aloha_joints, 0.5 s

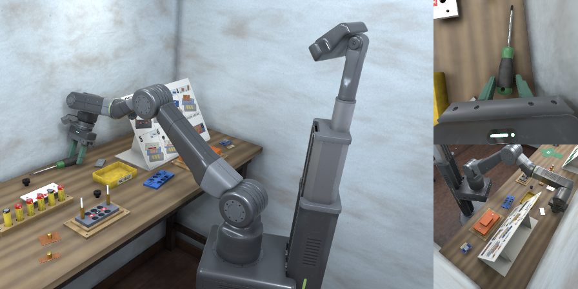R joints 21 63 32 22 82 93, 743 -243 842, 17 33 -93, 89 -46 0, 44. Torso joints 342. Base. Camera 15 1059 1587, 12 -90 -41, -98 -17 8
[0.373, 1.106, 0.561, 0.385, 1.437, 1.628, 0.40, 0.342, 0.000, 0.000, 0.000]

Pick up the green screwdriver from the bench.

[0.368, 1.081, 0.613, 0.384, 1.367, 1.746, 0.39, 0.342, 0.000, 0.000, 0.000]
